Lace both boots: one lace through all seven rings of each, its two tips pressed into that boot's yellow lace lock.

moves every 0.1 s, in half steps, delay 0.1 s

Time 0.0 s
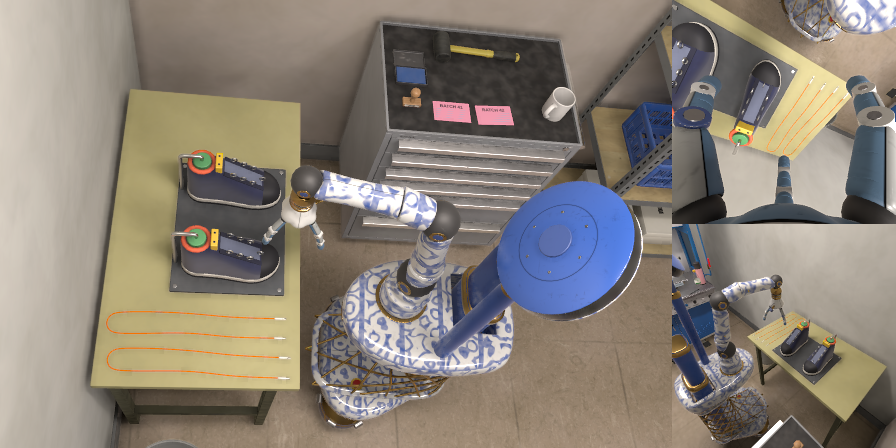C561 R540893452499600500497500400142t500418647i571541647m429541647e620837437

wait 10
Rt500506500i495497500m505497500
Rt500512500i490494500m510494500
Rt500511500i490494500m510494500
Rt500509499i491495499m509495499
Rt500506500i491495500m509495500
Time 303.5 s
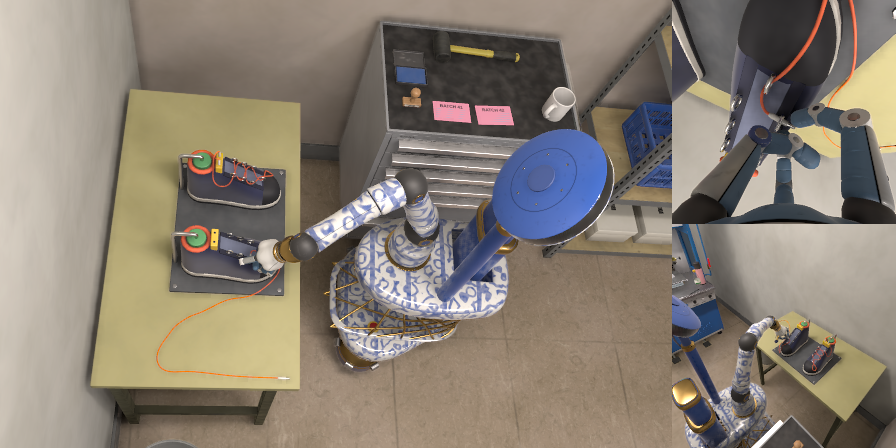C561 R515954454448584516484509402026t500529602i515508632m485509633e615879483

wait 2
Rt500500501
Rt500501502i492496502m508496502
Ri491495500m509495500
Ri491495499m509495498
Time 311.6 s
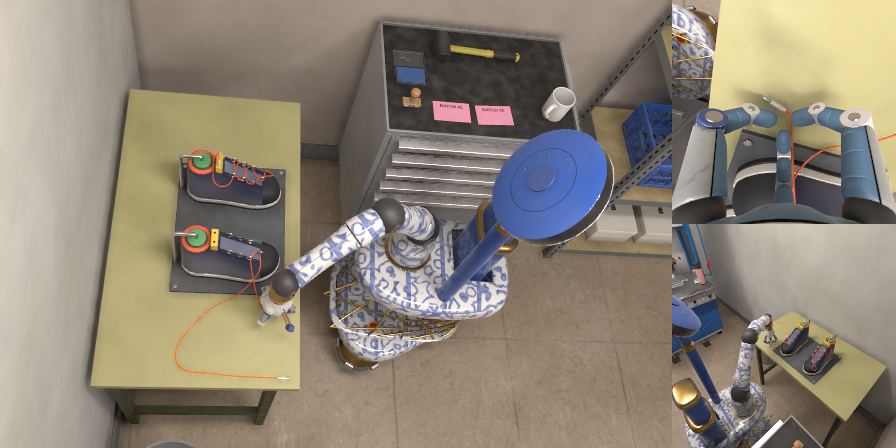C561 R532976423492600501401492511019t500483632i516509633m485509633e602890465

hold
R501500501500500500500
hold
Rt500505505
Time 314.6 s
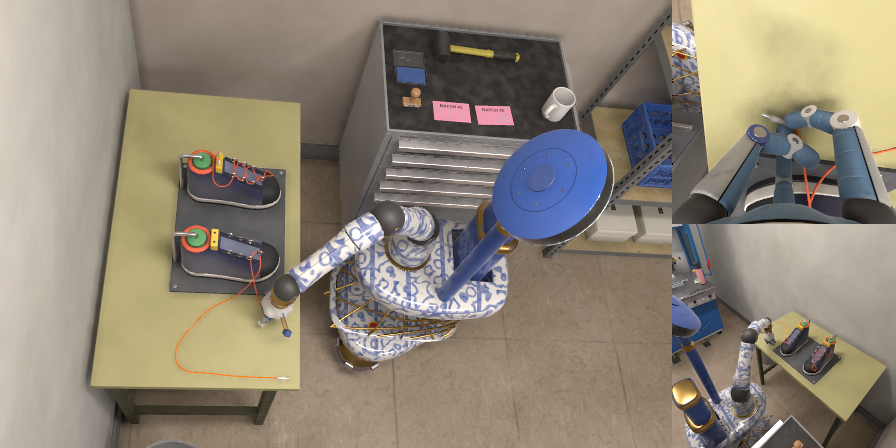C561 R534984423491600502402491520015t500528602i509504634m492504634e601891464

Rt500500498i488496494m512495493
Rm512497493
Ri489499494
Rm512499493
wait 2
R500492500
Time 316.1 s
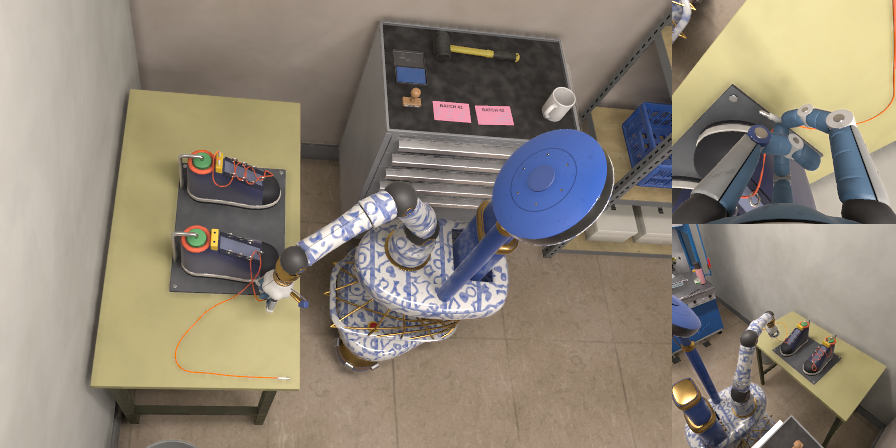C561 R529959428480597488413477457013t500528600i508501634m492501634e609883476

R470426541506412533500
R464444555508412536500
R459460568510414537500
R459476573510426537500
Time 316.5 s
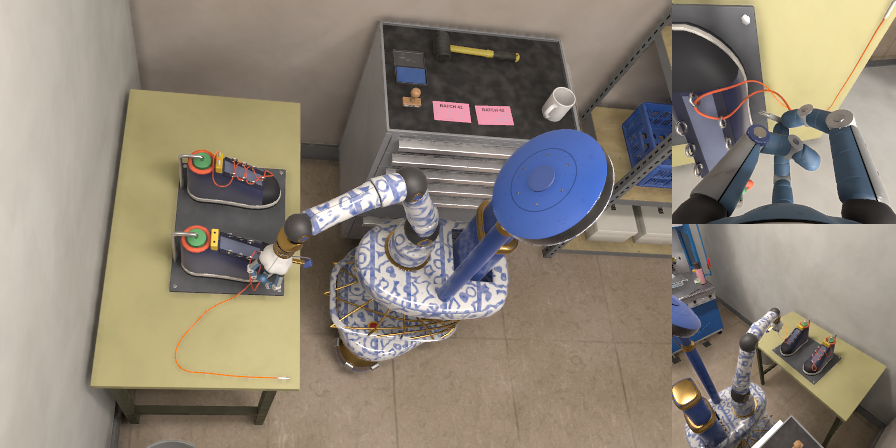C561 R522942436469592475466465413013t500528600i508501634m492501634e615879486

R463490572508440533500
R469504567506460521500
R475514558505480512500
R486516540
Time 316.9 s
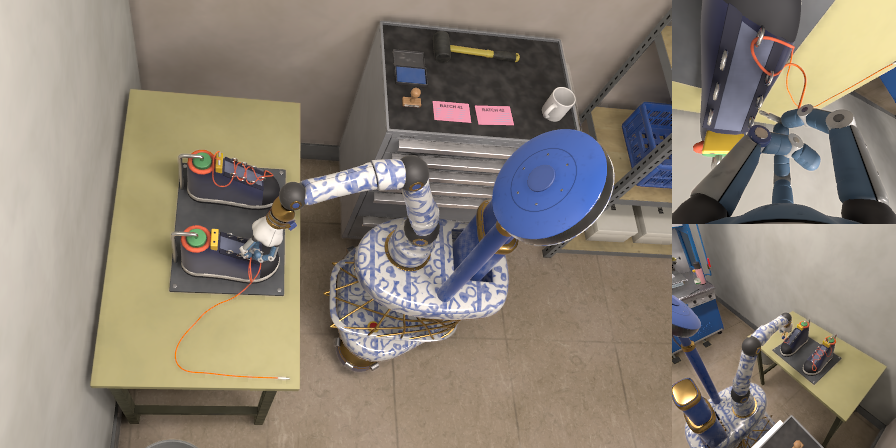C561 R514939452462586465516468406013t500528600i508501634m492501634e616878493

R492514524
R497508511
R498502504
hold
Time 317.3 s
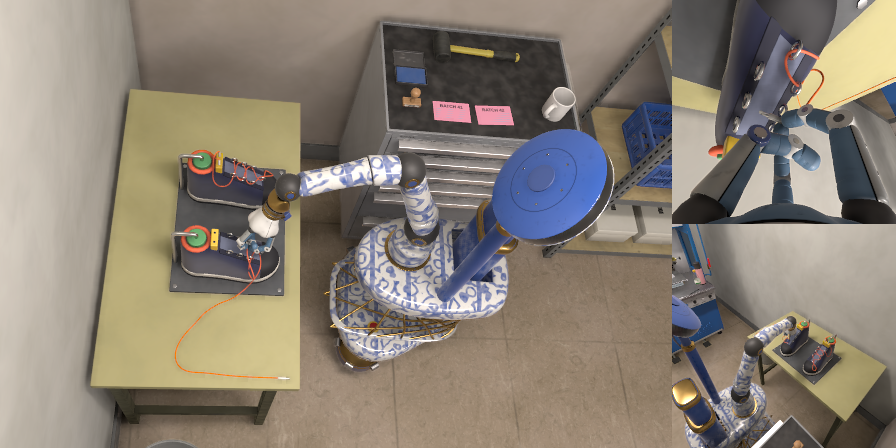C561 R511942458462585465519470407013t500528600i508501634m492501634e614879495

hold
hold
hold
hold
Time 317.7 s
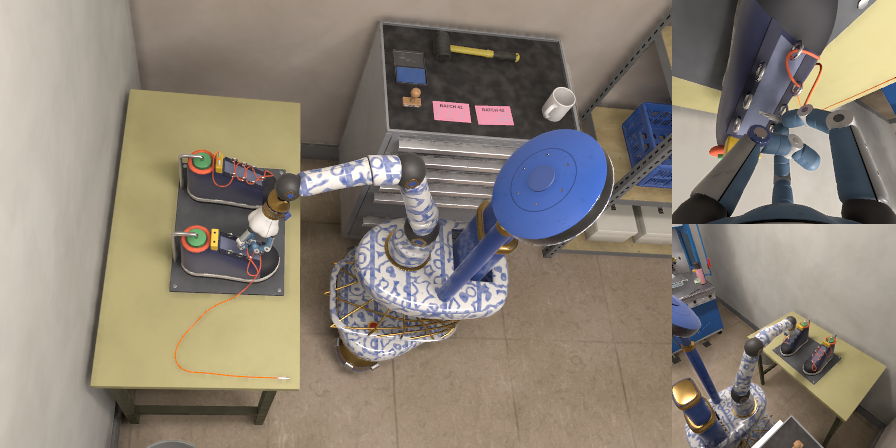C561 R511942458462585465519470407013t500528600i508501634m492501634e614879495

hold
hold
hold
hold
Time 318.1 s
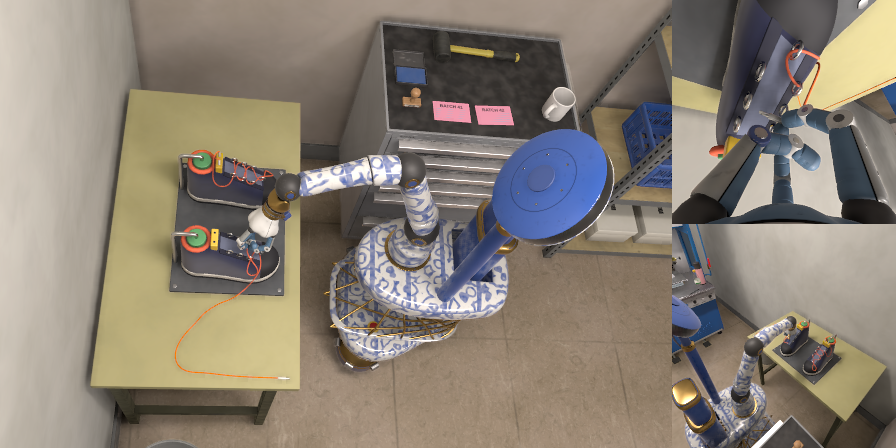C561 R511942458462585465519470407013t500528600i508501634m492501634e614879495

hold
hold
hold
hold
R499502501500498500500
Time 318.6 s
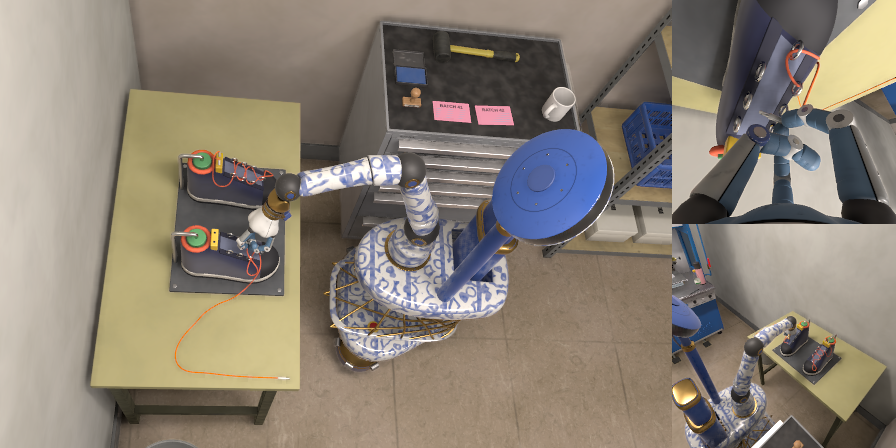C561 R511942458462585465519470407013t500528600i508501634m492501634e614879495

R494506503
R490512504497500500500
R488516505
R488514508501500501500
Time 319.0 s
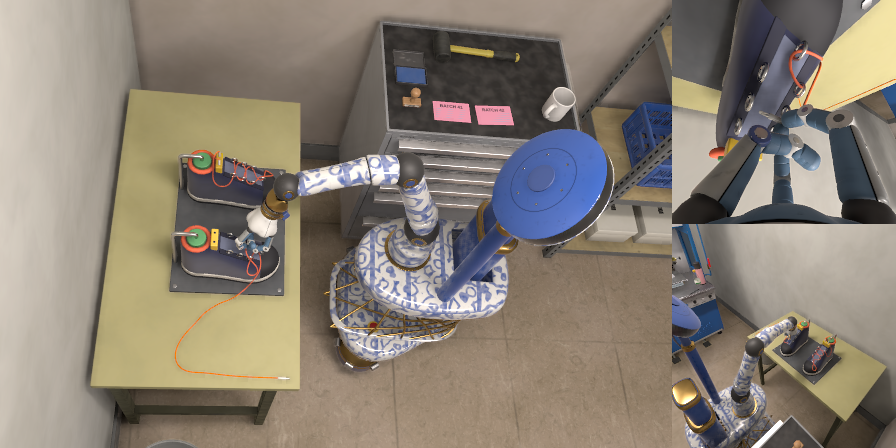C561 R510943458462585464519469407013t500528600i508501634m492501634e613880496

R491512511506502500500
R495510513510504499500
R494508514514506498500
R495508513517506498500
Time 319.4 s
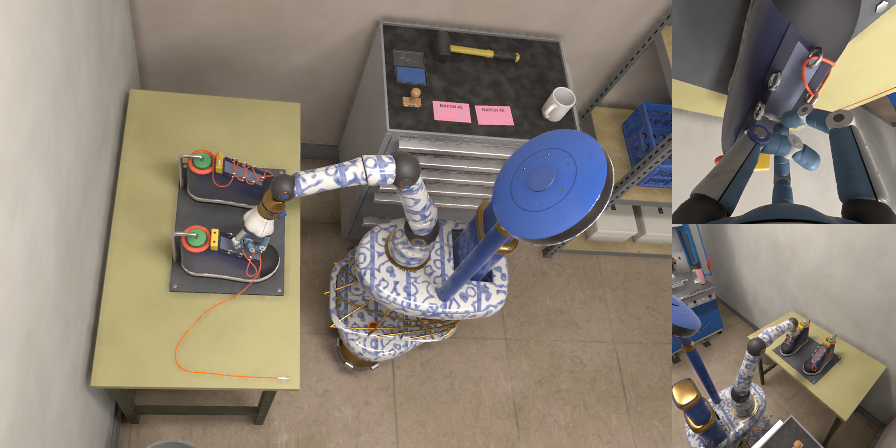C561 R508946461461586468518473406013t500528600i508501634m492501634e611880495

R497508514517508498500
R499506514517508498500
R498504513516506499500
R498504510511504500500
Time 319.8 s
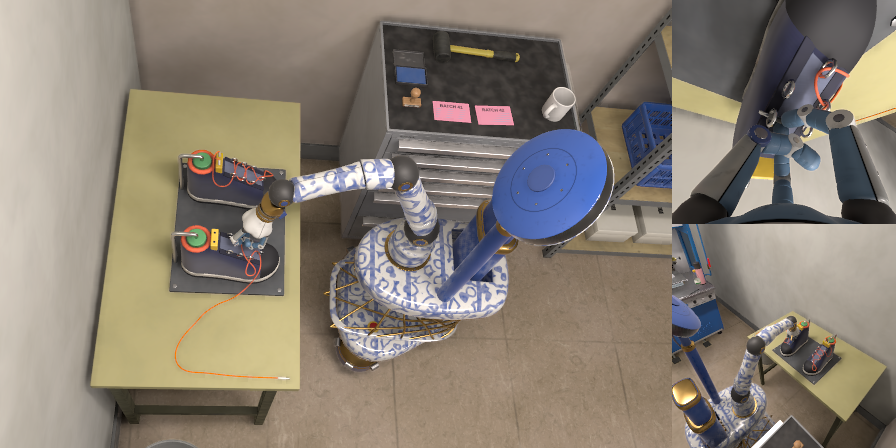C561 R507948464462590481512484402013t500528600i508501634m492501634e610881493

R498502507508504500500
hold
hold
hold
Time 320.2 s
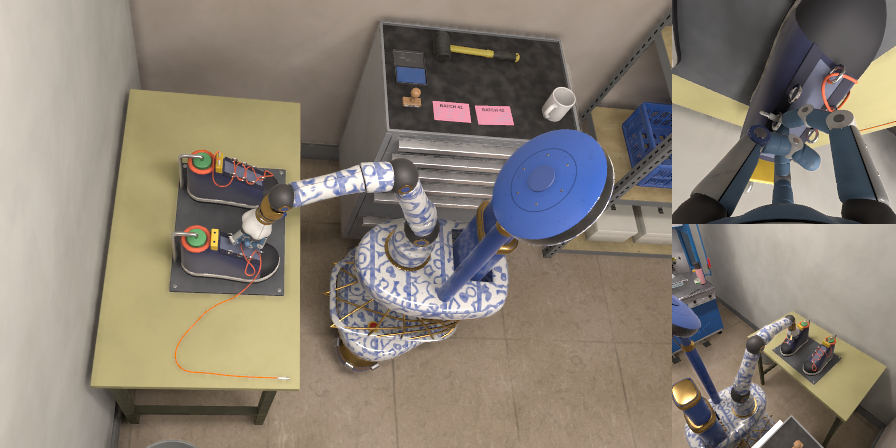C561 R507949466461591488510491401013t500528600i508502635m492501635e609881491

Rt500499500i493499496m507499496
hold
Rt500500499
Rt500500499
Rt500499500
Ri496499498m505499498
Ri503502502m497502502
Rt500500499i502501500m498501500
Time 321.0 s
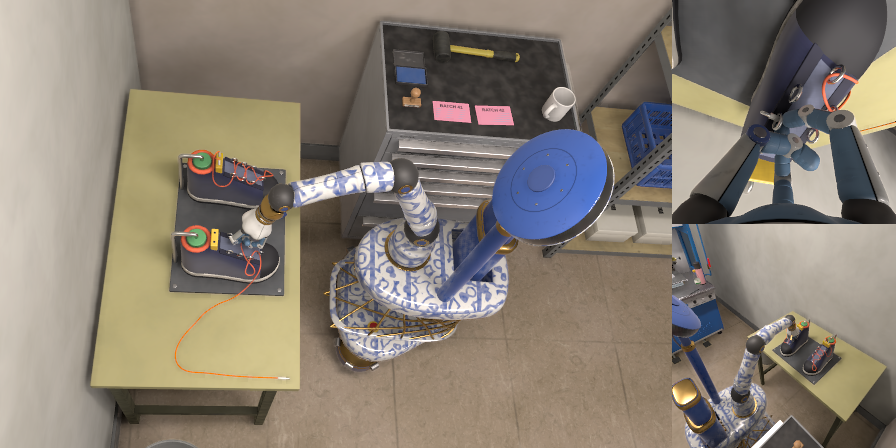C561 R507949466461591488510491401013t500527600i509502635m492502635e609881491

hold
Ri504502502m496501502
Rt500500499m496502502
Ri503502502
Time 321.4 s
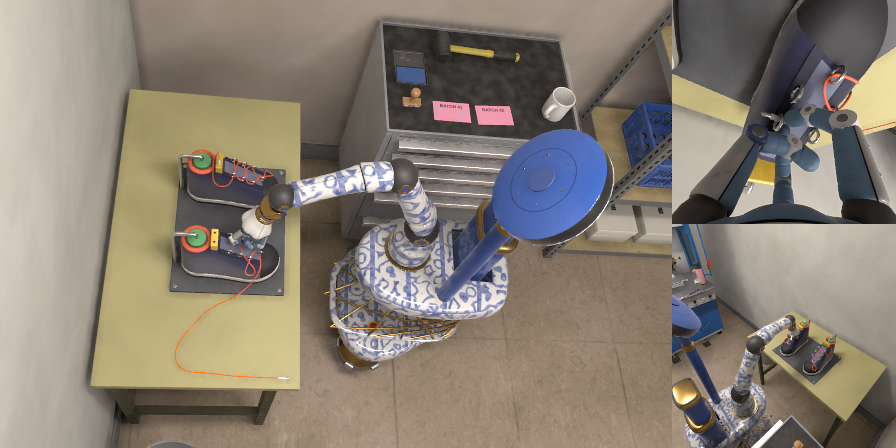C561 R507949466461591488510491401016t500527599i511504636m490503636e609881491

Rt500501500i503503502m497503502
Ri503503502m497503502
Rt500499500i503503502m497504502
Rt500499501i503503502m497503502
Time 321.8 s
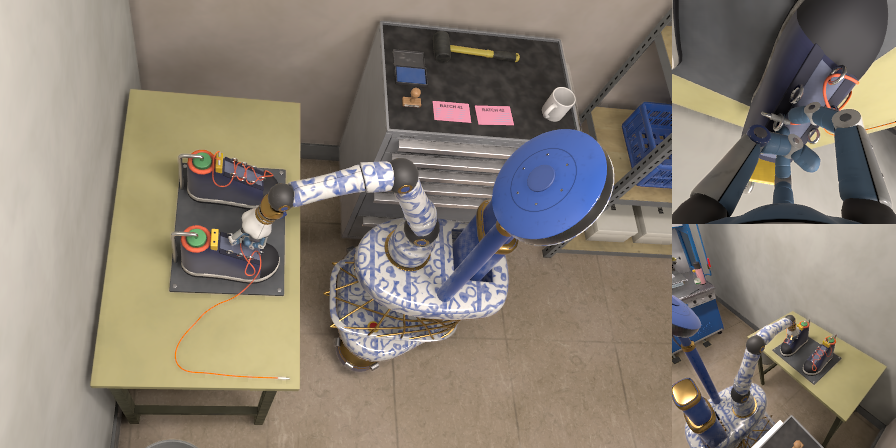C561 R507949466461591488510491401023t500527599i515507639m486506638e609881491

Rt500499500i503503502m497504502
Rt500500499i503503502m497504502
Ri504502502m498504502
Ri504502502m497504502
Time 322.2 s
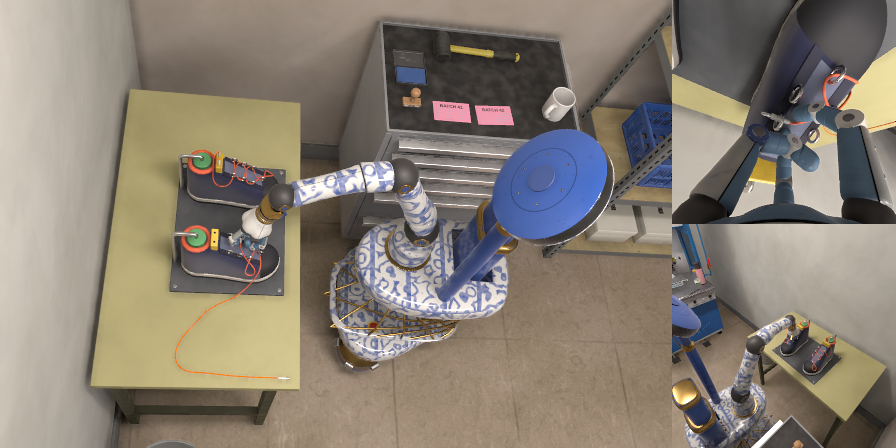C561 R507949466461591488510491401027t500526598i518510641m485509639e610881491

Ri504502502m497503502
Ri504502502m496501502
Rt500501501i504502501m495500502
R500500500t500481523i493496490m501498492
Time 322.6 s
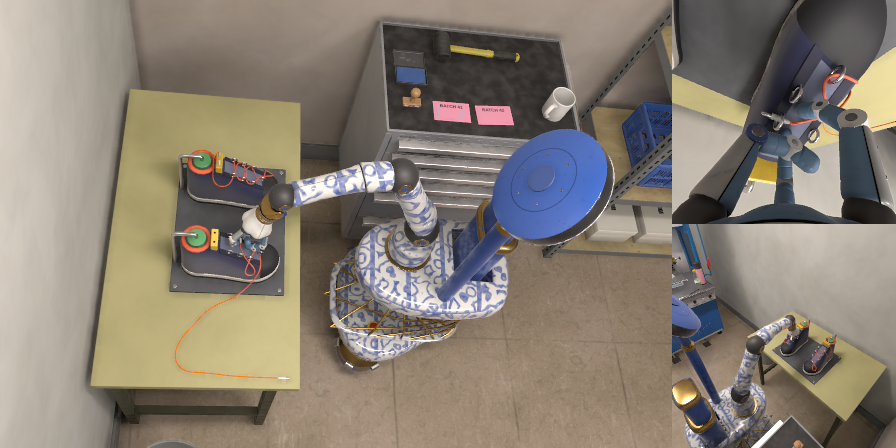C561 R507949466461591488510491401031t500527598i522512643m484510639e610881491

R503494500t500462531i492496489m501498490
R508486500499502499500t500460529m502499492
R514478501499504499500t500473514m500500498
R515476502493514498500t500487506m499501502
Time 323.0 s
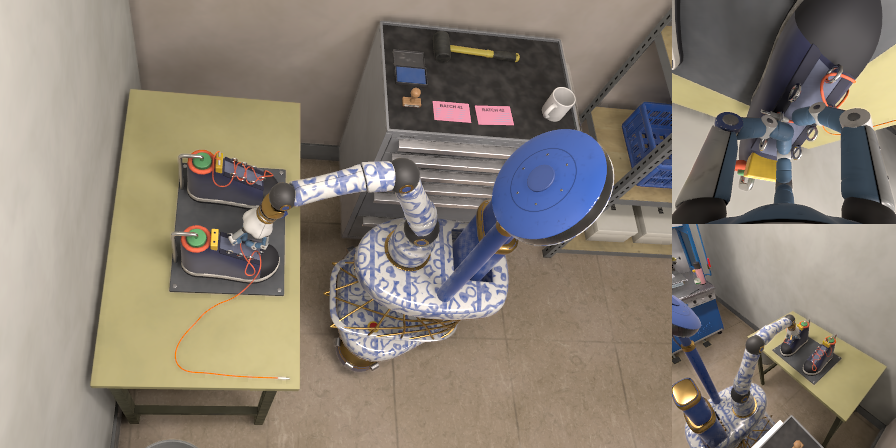C561 R508947466461591487509490401010t500495627i516509633m486508631e611881491

R513480502485534498500
R508484503476554495500
R504490504469570493500
R503494506464580493500
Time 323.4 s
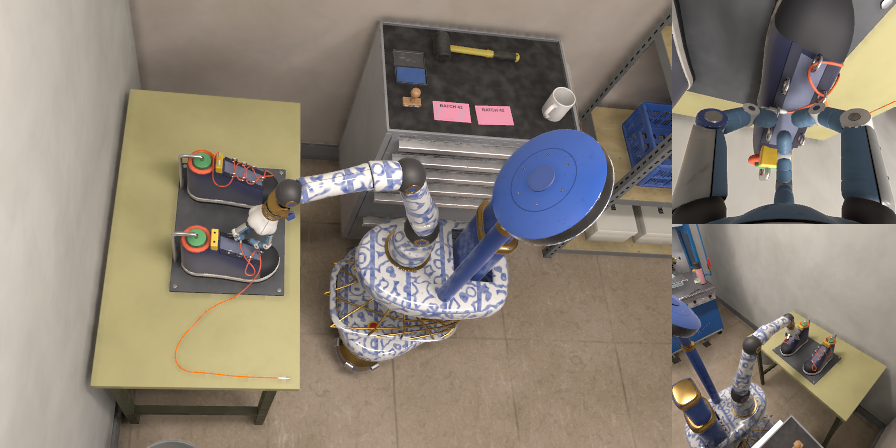C561 R510943466460591487485479403019t500482633i515509633m484509633e614879491

R503496506459582491500
R501496504459582491500
R501498504459582491500
R501500504458582493500
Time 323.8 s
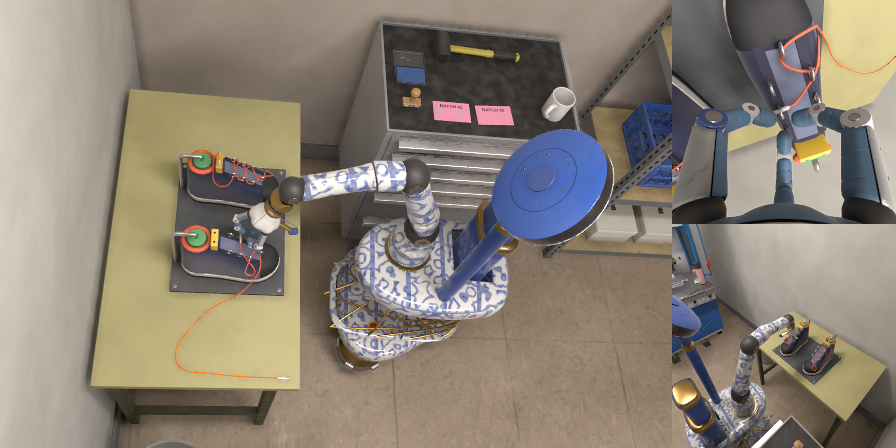C561 R511942467457589485432458440019t500482633i515509633m484509633e617878490

R500500506457582491500
R498502507457582491500
R498504507455580490500
R500504506455580490500
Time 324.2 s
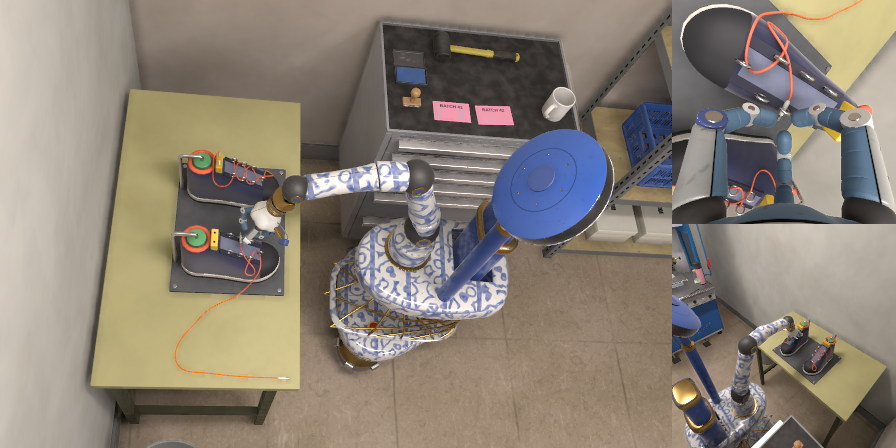C561 R511942469454587484411454506019t500482633i515509633m484509633e619877489

R500504506455580490500
R500504506454580488500
R500504506452578489500
R500504506452576489500
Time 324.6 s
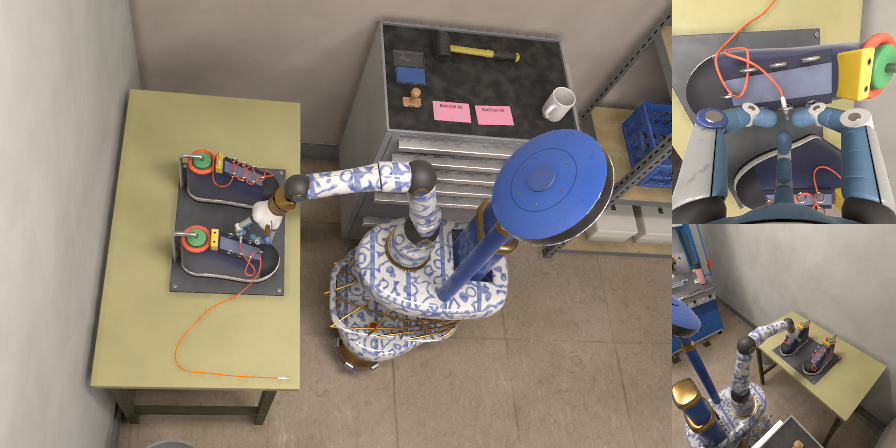C561 R510943470451585483432475569019t500482633i515509633m484509633e621877489

R501502504455574490500
R500502506462562491500
R500502503472544493500
R500502503483526496500
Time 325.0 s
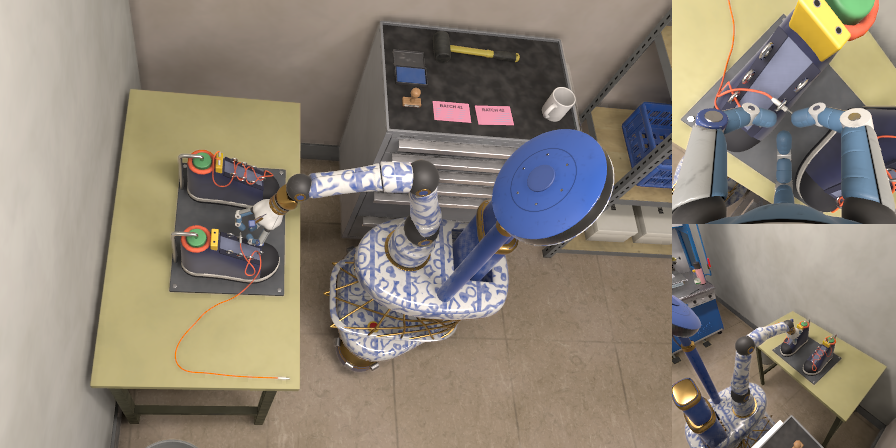C561 R510944471448583482477507597019t500482633i515509633m484509633e622876488

R500500500493510498500
hold
hold
Rt500503504
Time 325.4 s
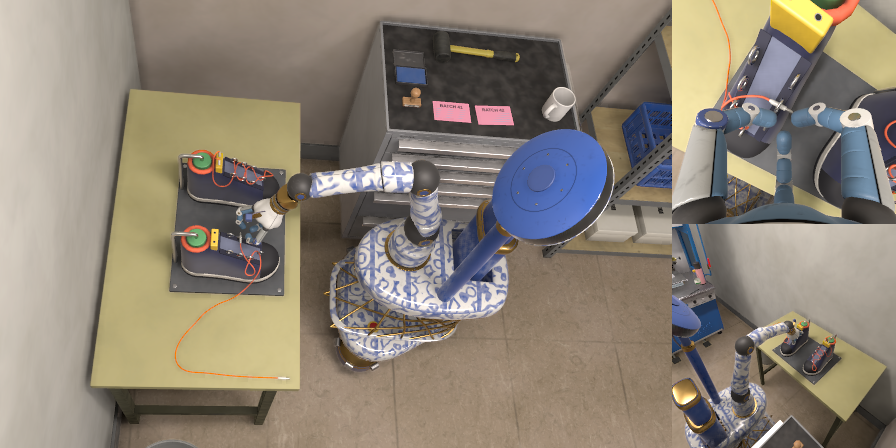C561 R510944471447583481489515598019t500482633i515509633m484509633e623876488

Rt500510506
Rt500516498
Rt500522487
Rt500522486
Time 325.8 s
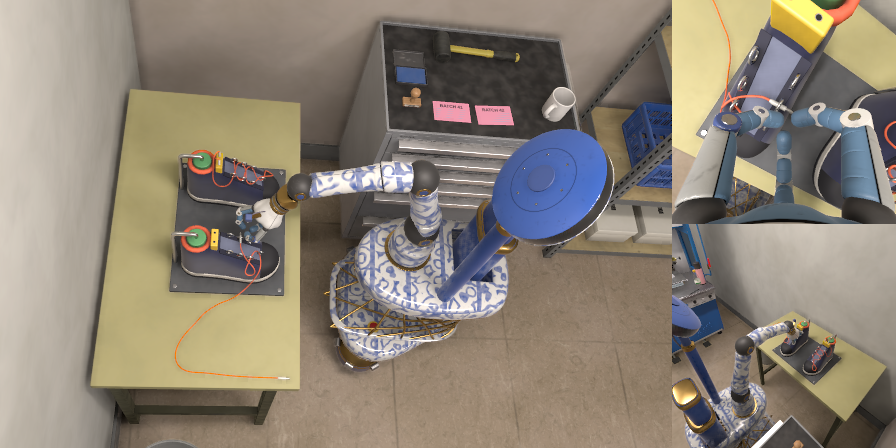C561 R510944471447583481488515598011t500495635i515509633m484509633e623876488

Rt500520484
Rt500518482
Rt500516480
Rt500511485
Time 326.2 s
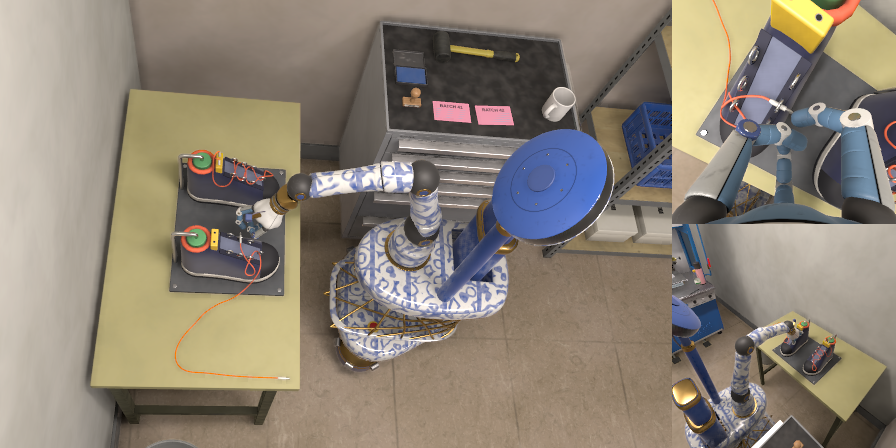C561 R510944471447583481488515598021t500520613i515509633m484509633e623876488

hold
hold
R496504498
R492508494501498499500
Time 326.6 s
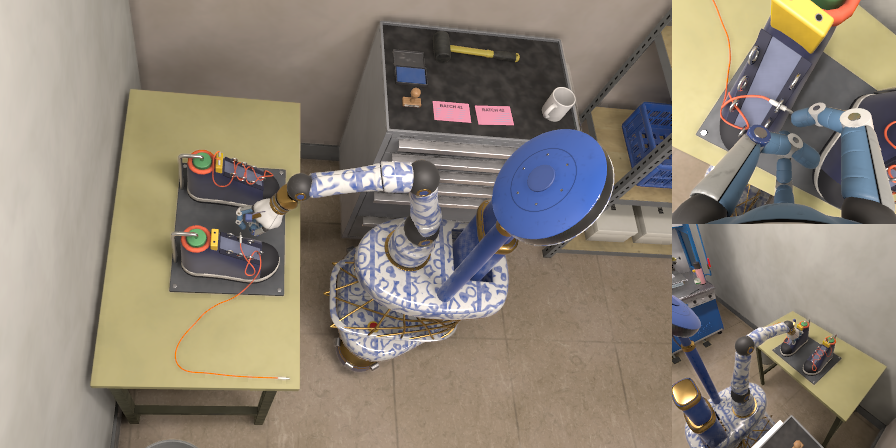C561 R510944471447583481488515598027t500528602i515509633m484509633e623876488

R488512490
R486516491503498500500
R486518494t500500501
R489516497
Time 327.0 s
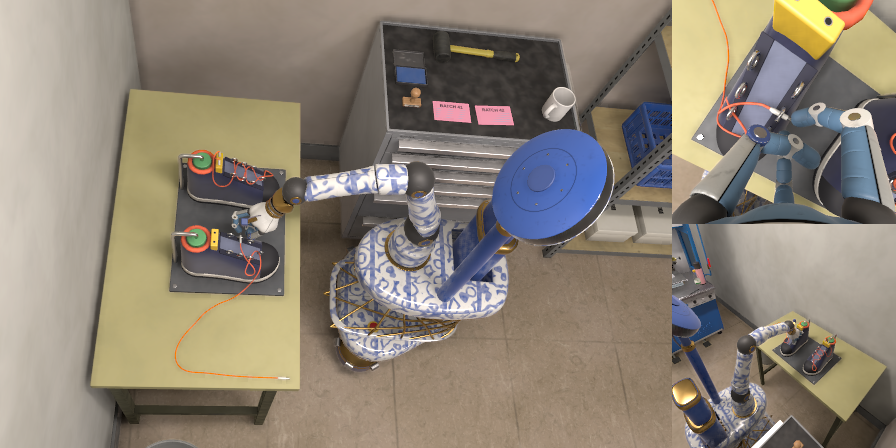C561 R507947469448583482487513598027t500529602i515509633m484509633e619877487

R493512498t500500499
R494508500t500499498
hold
hold
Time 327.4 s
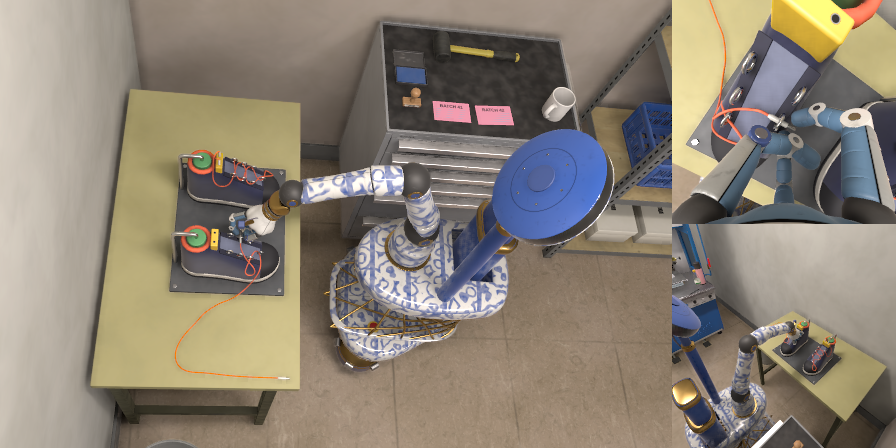C561 R506950469448583482487513598026t500528601i515509633m484509633e617878487

hold
Rt500500501i492496502m508495502
Rt500501501i491495500m509495500
Rt500501502i491495499m509494499
Ri489494495m511494495
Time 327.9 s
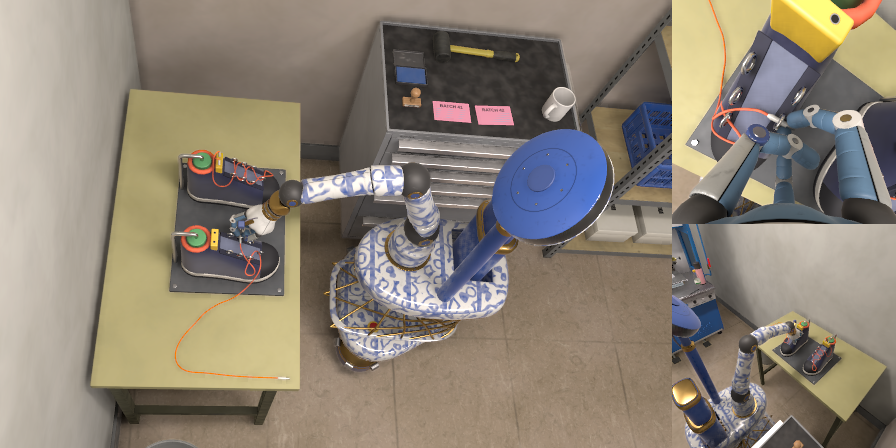C561 R506949469448583482487513598017t500528602i509506634m491506634e617878487

Ri489494494m511494494
Rt500500498i489495494m511495494
Rm510497494
Rt500499498
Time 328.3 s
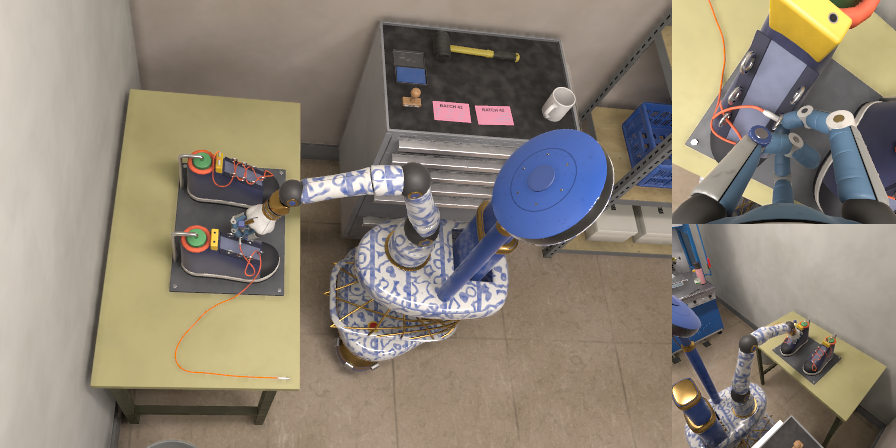C561 R506949469448583482487513598012t500529602i507501634m493501634e617878487

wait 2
R501500501
R500498508
R502494523
R506492536500502497500
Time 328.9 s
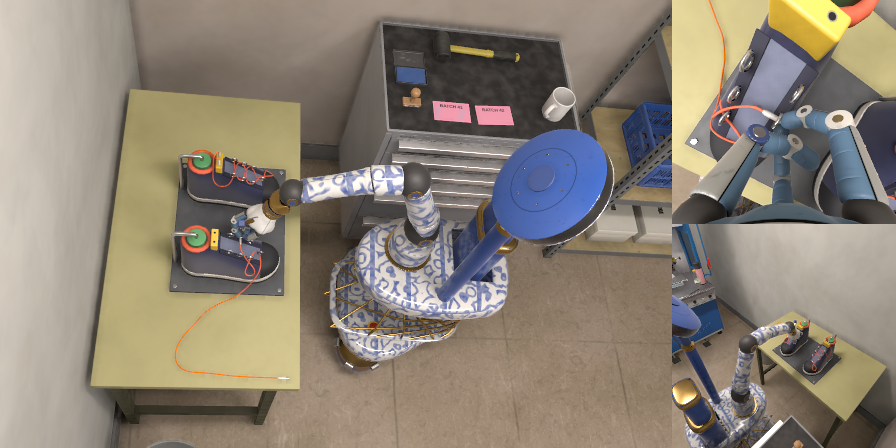C561 R506949470448583482487513598011t500528600i507501634m493500634e617878487

R513494553498510491500
R523500566492522483500
R538516571487544468500
R552534566484564455500
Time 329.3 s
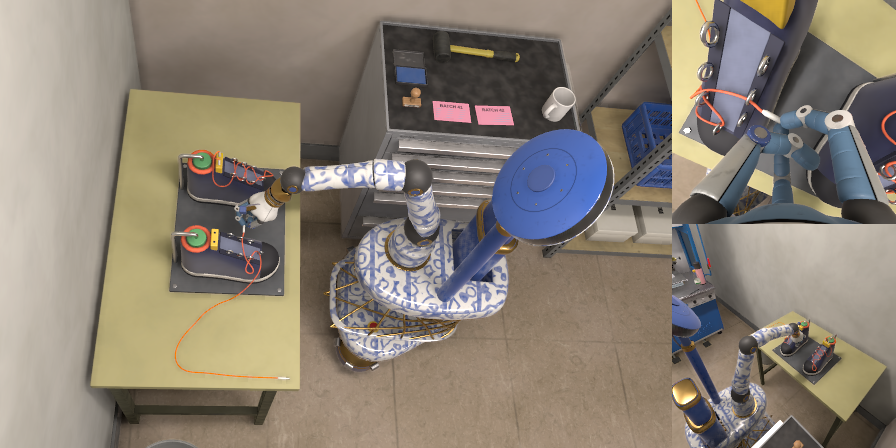C561 R509948481452586484496517599011t500528600i507501634m493500634e618878489

R566550551487576450500
R575558540494584449500
R579562533501586450500
R578566529505582455500
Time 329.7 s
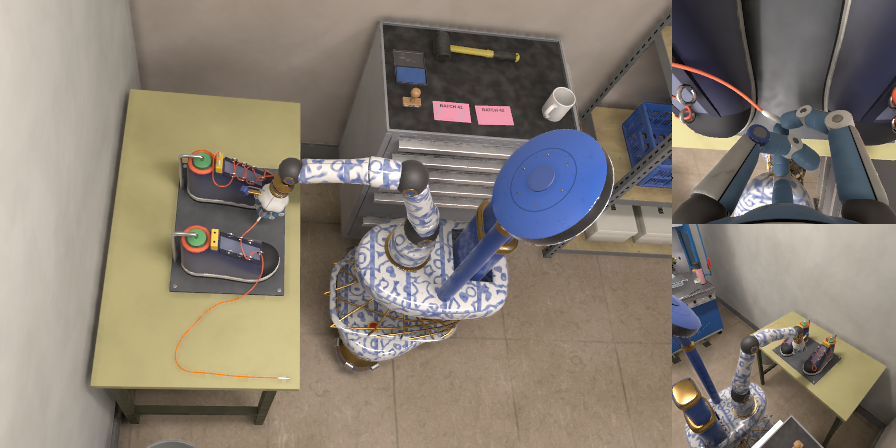C561 R523958493478597493554518583011t500528600i507501634m493500634e615879489

R565566524509566465500
R546566515510546475500
R511554498506524486500
R481542482
